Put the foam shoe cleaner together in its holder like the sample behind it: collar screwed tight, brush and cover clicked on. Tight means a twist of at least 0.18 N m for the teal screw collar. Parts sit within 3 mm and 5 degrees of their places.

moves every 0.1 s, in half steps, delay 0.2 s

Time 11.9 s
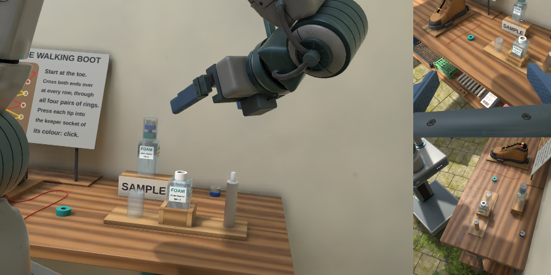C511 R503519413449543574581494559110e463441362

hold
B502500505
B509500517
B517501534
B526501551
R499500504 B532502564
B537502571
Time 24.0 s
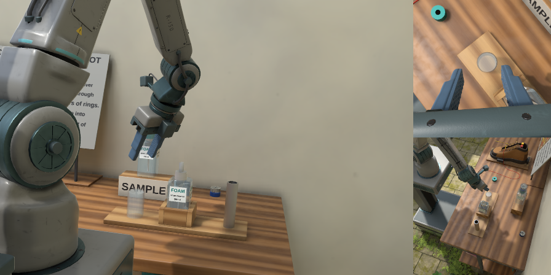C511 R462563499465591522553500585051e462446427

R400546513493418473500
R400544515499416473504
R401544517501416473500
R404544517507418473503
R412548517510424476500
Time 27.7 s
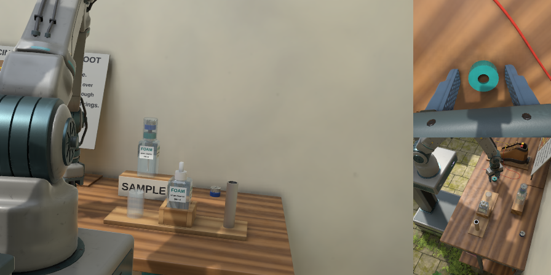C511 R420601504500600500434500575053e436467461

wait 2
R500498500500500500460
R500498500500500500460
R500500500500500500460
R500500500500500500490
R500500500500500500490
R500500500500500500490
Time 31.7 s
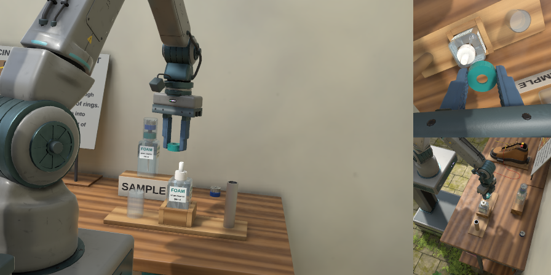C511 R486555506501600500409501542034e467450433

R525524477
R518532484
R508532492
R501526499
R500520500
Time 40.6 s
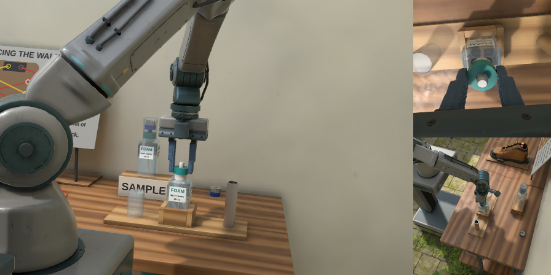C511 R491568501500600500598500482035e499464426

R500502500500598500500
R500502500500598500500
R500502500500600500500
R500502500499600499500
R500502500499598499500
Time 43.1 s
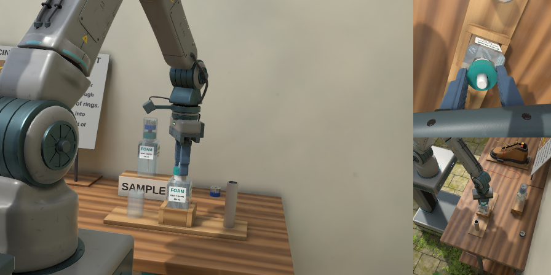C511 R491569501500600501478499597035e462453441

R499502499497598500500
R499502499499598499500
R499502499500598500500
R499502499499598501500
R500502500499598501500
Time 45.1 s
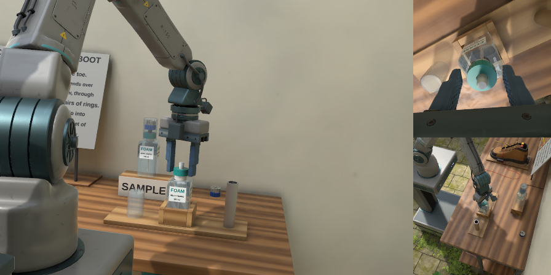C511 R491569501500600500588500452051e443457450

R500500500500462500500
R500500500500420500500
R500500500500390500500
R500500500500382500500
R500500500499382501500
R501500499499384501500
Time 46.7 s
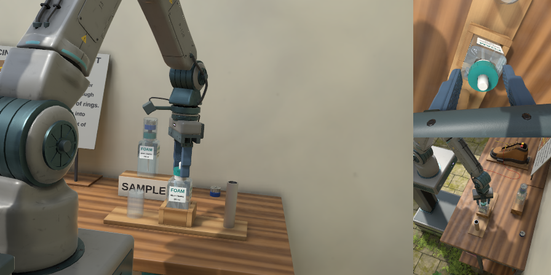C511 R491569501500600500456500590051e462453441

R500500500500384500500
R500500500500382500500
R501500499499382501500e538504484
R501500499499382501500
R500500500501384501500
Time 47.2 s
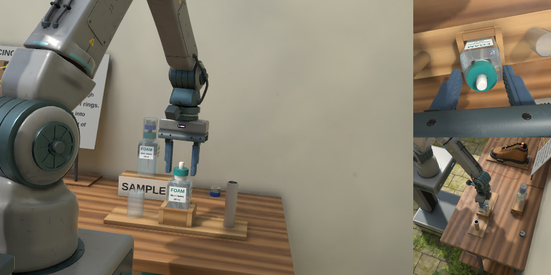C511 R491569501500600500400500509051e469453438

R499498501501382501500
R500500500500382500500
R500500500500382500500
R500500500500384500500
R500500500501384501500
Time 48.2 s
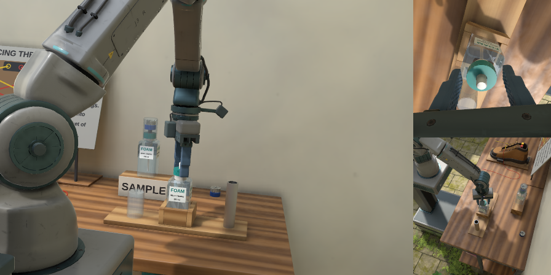C511 R491569501500600500548500412051e488458430

R500500500501386501500e548524483
R500500500499408501500
R500502500500440500500
R500500500500470500500
R499500499
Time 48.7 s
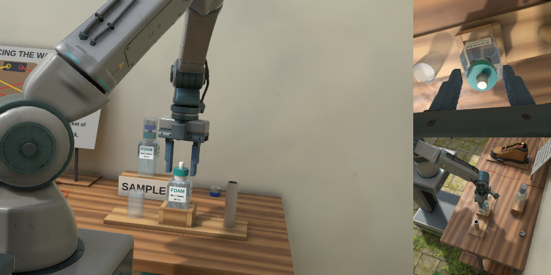C511 R491569501500600500598500479051e497462427

hold
R500500500500502500460
R500500500500502500460
R500500500500500500465
hold
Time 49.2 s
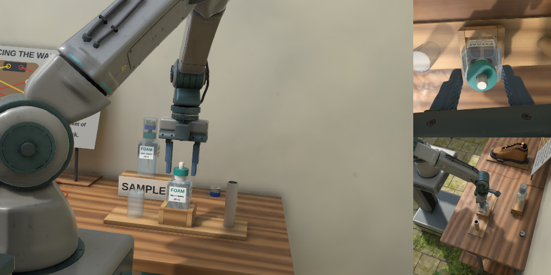C511 R491569501500600500600500492035e498463427

hold
hold
R500500500500514500500
R500500500500550500500
R500502500500582500500
R500502500500598500500
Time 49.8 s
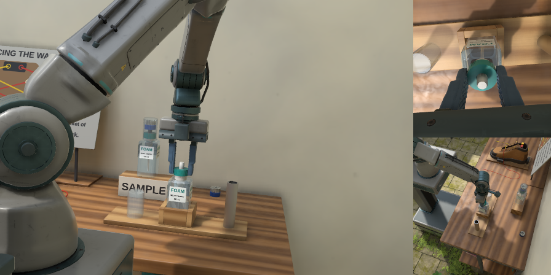C511 R491569501500600500599500486034e498463427

R500502500499598499500
R500502500499598499500
R500502500499598499500
R501502499499600499500
R501502499499598499500
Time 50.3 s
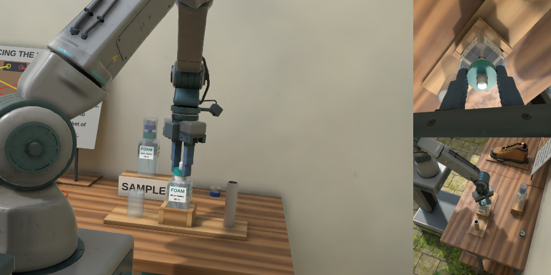C511 R491569501499600500556500417034e489459430

R501502499499598499500
R501502499499598499500
R501502499499600499500
R500502497499598499500
R500502497497598500500
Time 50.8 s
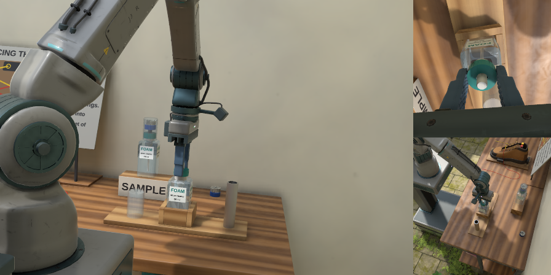C511 R491569501499600501473501404034e481456433

R500502497497598500500
R501502499497600500500
R500502497497598500500
R500502497497598500500
R500502497497598500500
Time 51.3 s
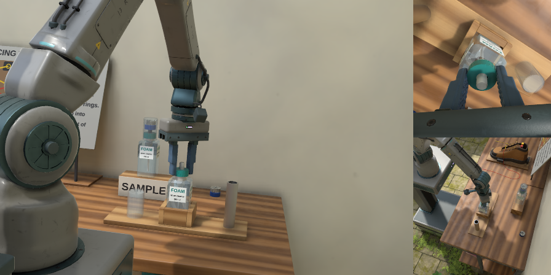C511 R491569501500600501406500466034e473454436

R500502497497598500500
R499502499499598499500
R499502499499598499500
R499502499500598500500
R499502499499598501500
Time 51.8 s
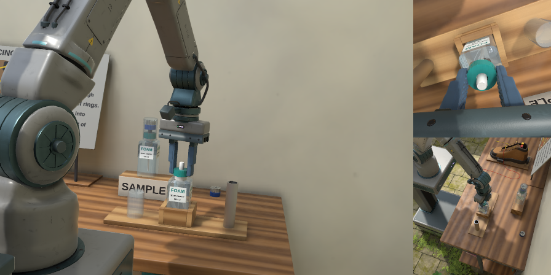C511 R491570501500600500413500549034e466453439

R499502499499600501500
R499502499500600500500
R499502499499598499500
R500502500499598499500
R500502500500598500500
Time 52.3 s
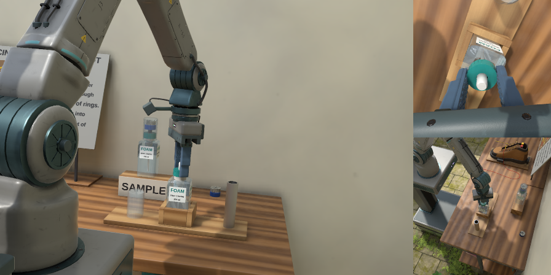C511 R491570501500600501473499596034e461453442

R500502500500598500500
R500502500500598500500
R500502500500598500500
R500502500499598499500
R500502500499598499500
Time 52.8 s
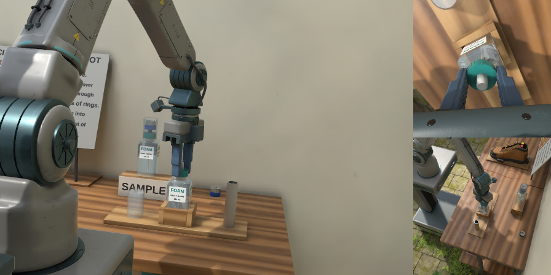C511 R491570501499600500562500578034e453454445

R500500500499600499500
R500502500500600500500
R500502500500598500500
R500502500500598500500
R500502500499598499500
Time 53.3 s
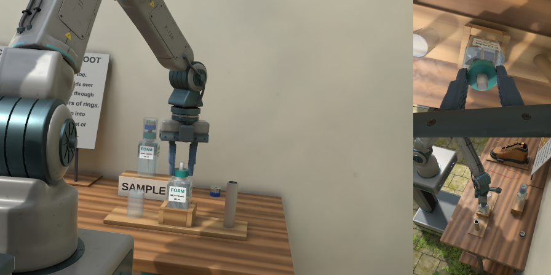C511 R491570501499600500599501512034e448456448

R500500500499588499500
R500500500500552500500
R500500500500520500500
hold
hold
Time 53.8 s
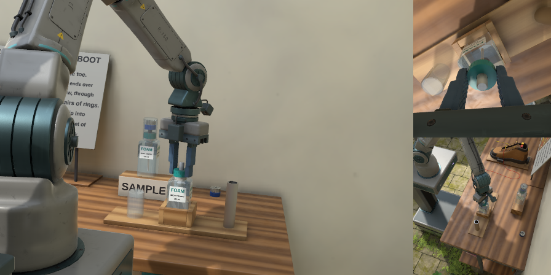C511 R491570501500600500585500448034e441458452

R500500500500500500517
hold
R500500500500498500500
R500500500500466500500
R500500500500422500500
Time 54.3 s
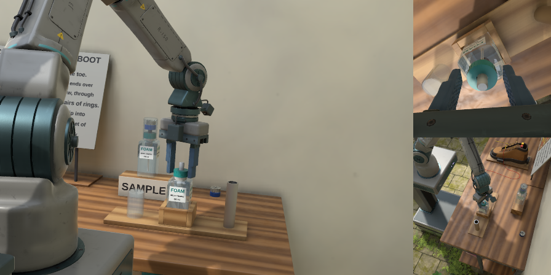C511 R491570501500600500585500448051e441458452

R501500499500392500500
R501500499500384500500
R500500500500382500500
R500500500500382500500
R500500500499382501500
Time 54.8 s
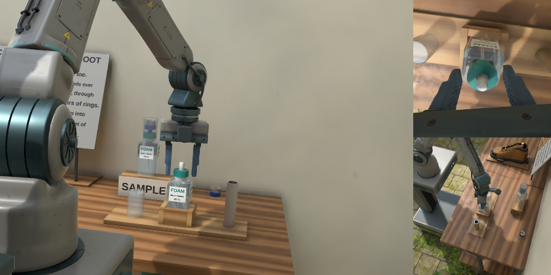C511 R491570501500600500598500520051e446456449

R500500500499382501500
R500500500500382500500
R500500500501384501500
R500498500501384501500
R500500500500382500500
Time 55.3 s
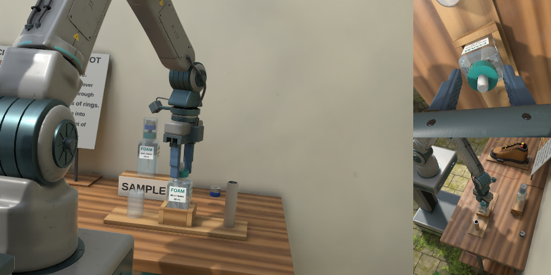C511 R491570501500600500533500594051e454454445

R500500500500382500500
R499500499500384500500
R501500499500406500500
R500500500500438500500
R500500500499468501500
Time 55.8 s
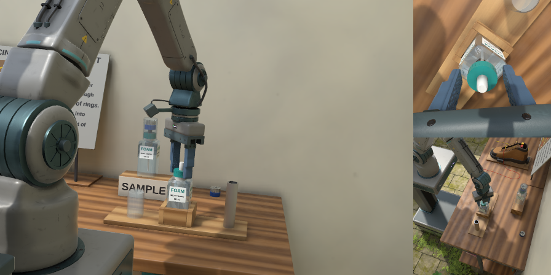C511 R491570501500600500437500578051e462453442

R500500500
hold
R500500500500502500460
R500500500500500500460
R500500500500500500460
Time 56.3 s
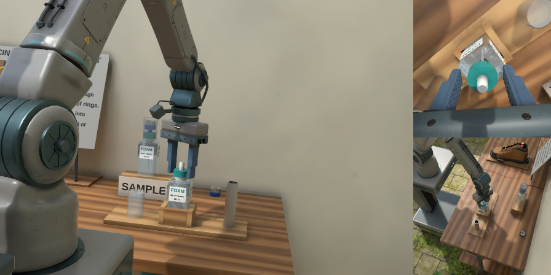C511 R491570501500600500423500563051e464454441

R500500500500500500490
R500500500500500500490
R500500500500500500490
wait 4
R500500500500512500500
R500502500500546500500
R500502500500580500500
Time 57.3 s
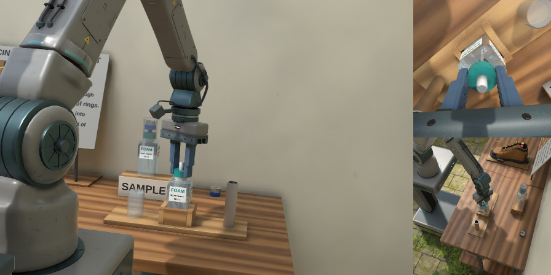C511 R491570501500600500424500565033e464454441

R500504500500596500500
R500504500500600500500
R500502500499600499500
R501502499499600499500
R501502499499598499500
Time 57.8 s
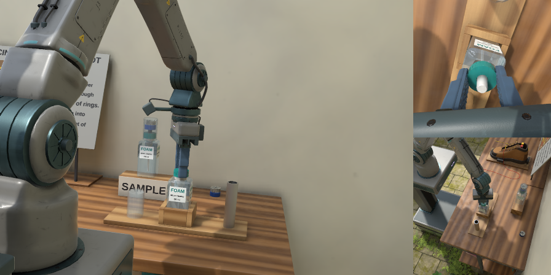C511 R491570501499600500484500599033e459454443

R501502499499598499500
R501502499499600499500
R500502497499600499500
R500502497499598499500
R500502497499586499500
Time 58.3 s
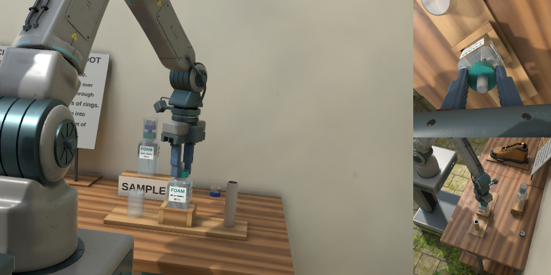C511 R491570501499600501565500576033e453455446

R500502497499554499500
hold
hold
hold
R501502499497504500500
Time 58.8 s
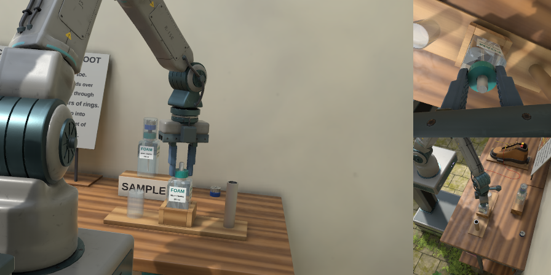C511 R491571501500600501593500536033e448456448

R501502499497510500500
R500502497497514500500
R500502497499514499500
R500504497499516499500
R500504497497516500500
R500502497497516500500
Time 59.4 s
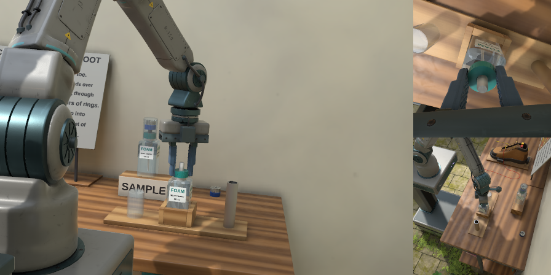C511 R491571501500600501596500528033e447456449

R500502497497516500500
R500502497500516500500
R500502497500516500500
R499504499499516501500
R499504499497516500500
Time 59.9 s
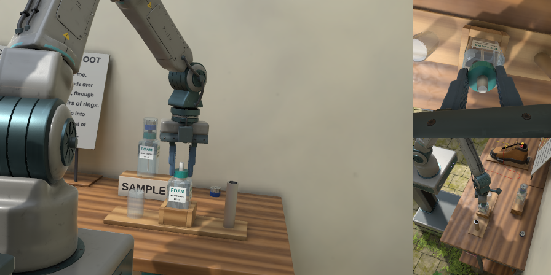C511 R491571501500600501599500513033e446457449

R499502499497514500500
R500500500500498500500
hold
hold
hold
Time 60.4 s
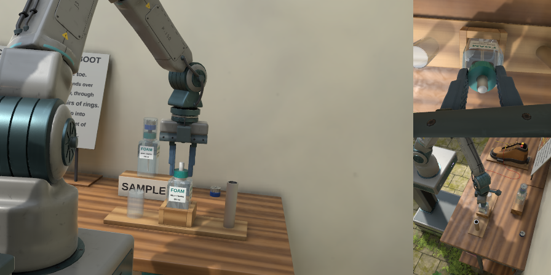C511 R491571501500600500600500505033e445457450

hold
R500500500500500500523
hold
hold
hold
hold
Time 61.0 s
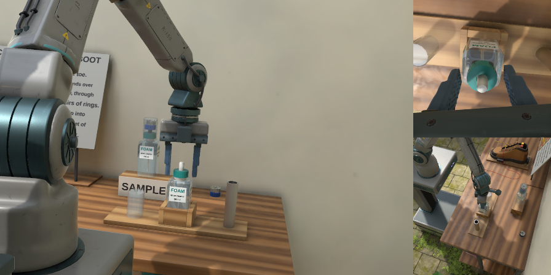C511 R491571501500600500600500507056e445457450

hold
R500488500
R500470500
R500442500
R503424506503500500500
R516434530508500500500
R530464558516500501500
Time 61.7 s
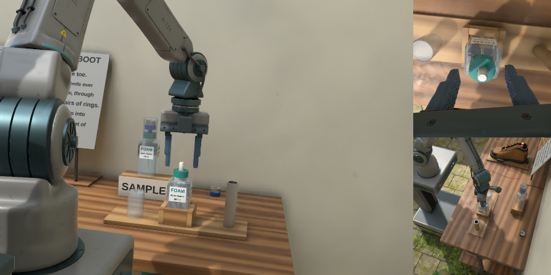C511 R491560502500600501600500507056e444453445

R540510582525502503500
R544542592534502503500
R547560592537502503500
R548562593538502501504
R547562595538502501500
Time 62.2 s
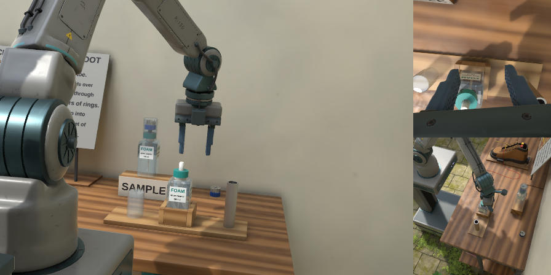C511 R499561518498598520600500506056e450456449

R545560593538502501500
R545560593538502501497
R547560592538502501500
R541556586535502501500
R532552578533502501500
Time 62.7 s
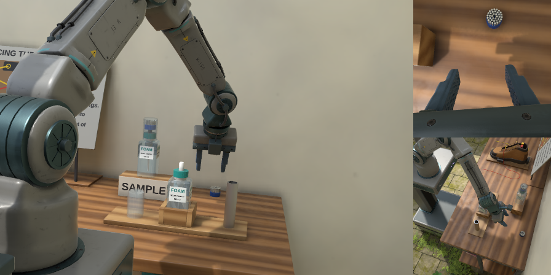C511 R510576542497587549600500505057e468469458

R517540557525502500500
R508528534517502500500
R501512516
hold
hold
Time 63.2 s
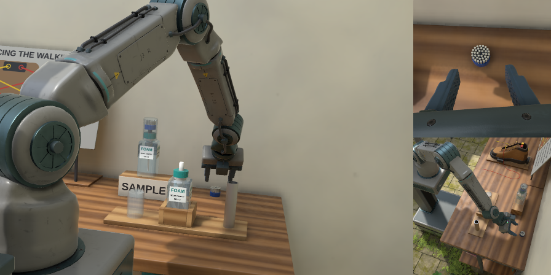C511 R516586557498575566600500503057e487482460

hold
hold
R500508506
R497516514501500499496
R494530525
R494538534500500500496
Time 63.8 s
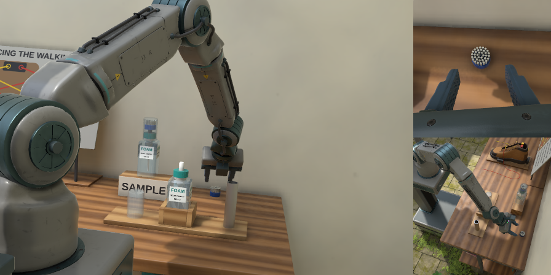C511 R516587557498574567600500503057e488484460

R496544538
R497542540
R499532530
R500520520
R500510511
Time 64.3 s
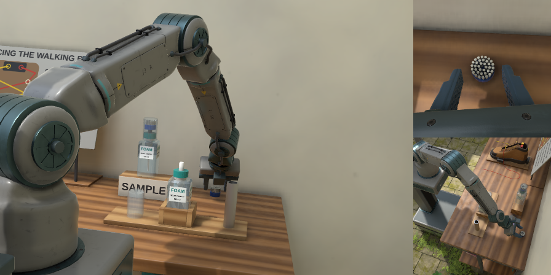C511 R515596565497574567600500504049e487494467

R501508507500500500503
hold
R499500501500500500496
hold
R500500500
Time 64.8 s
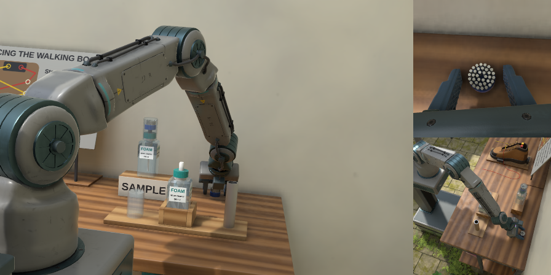C511 R515600569498574567600500504052e487499470

hold
hold
hold
R500500500501500499460
R500500500500500500460
R500500500500500500468
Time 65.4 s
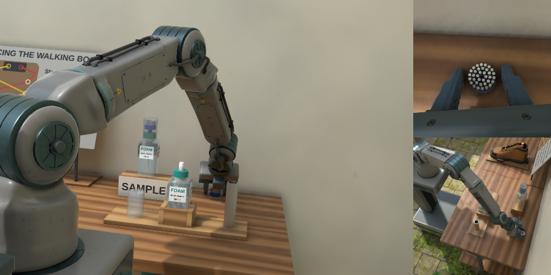C511 R515600569498574567600500504046e487499470

hold
hold
hold
R500486500
R499472499500502500500
R497452494500508500500
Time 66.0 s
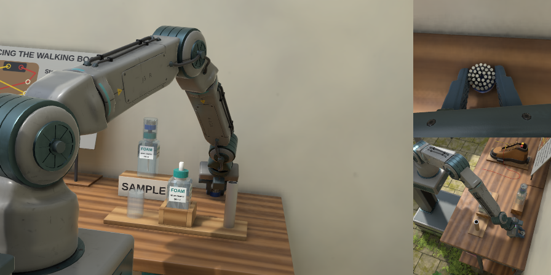C511 R515600569498574567600500504031e487499470

R494444486500516500500
R493438479500528500500
R489440472500534500500
R486442469500538500500
R484446465500538500500e479438465
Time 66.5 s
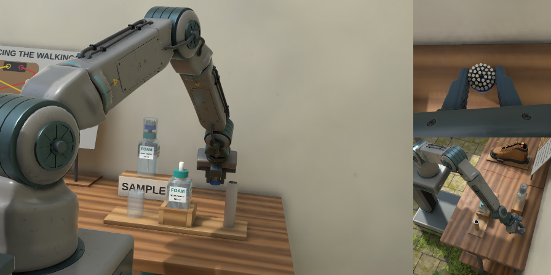C511 R514587566507574567599500489031e481484465

R483450460500538500500e497446458
R482452456500538500500e493448459
R482452456500538500500e476450467
R476456453499538501500e460454475
R476462450497538500500e458458477
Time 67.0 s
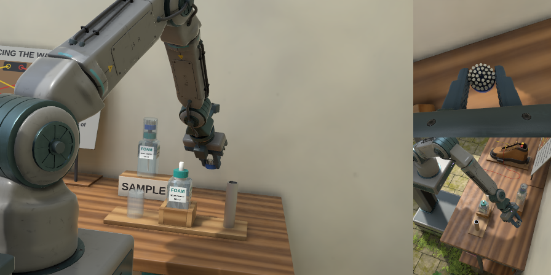C511 R510575557526574562592500461031e479473457

R476464448499538499500e459462476
R475466446500538500500e460464477
R470470445500538500500e462468479
R470474442500540500500
R470478442499540501500
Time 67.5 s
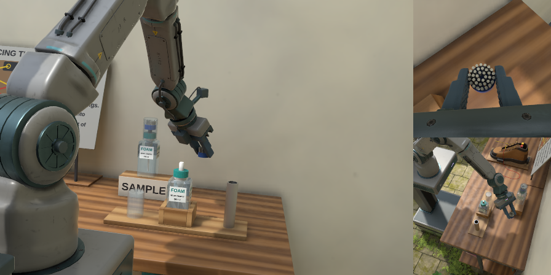C511 R503564543547574549572501431031e467460449

R469480441499538501500
R469482441499538501500
R469486443499536499500
R473488450499532499500
R480494463500524500500
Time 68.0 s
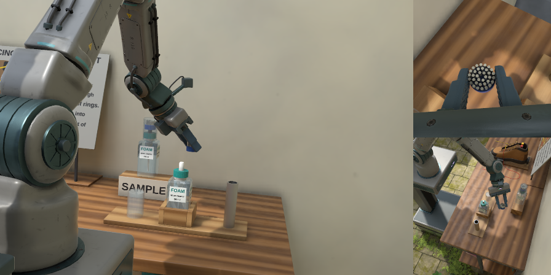C511 R496558528560574531545501411031e459455445

R487496476500516500500
R494498489
hold
hold
hold
